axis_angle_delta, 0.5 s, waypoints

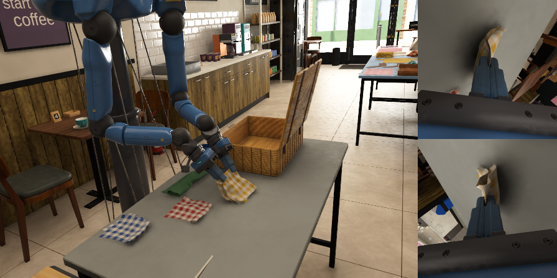R 458 -95 884, 64 18 -74, -76 3 -65, 3. L 461 -11 884, 62 -23 -75, 77 -3 64, 3. Base. Camera 996 -1052 1451, -49 80 -34, 87 49 -7

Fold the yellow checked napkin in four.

right position: -0.8 0.0 -0.8; rotation: 0.02 0.12 0.99 0.5; gripper: 0.5
left position: -0.8 0.1 -0.8; gripper: 0.6
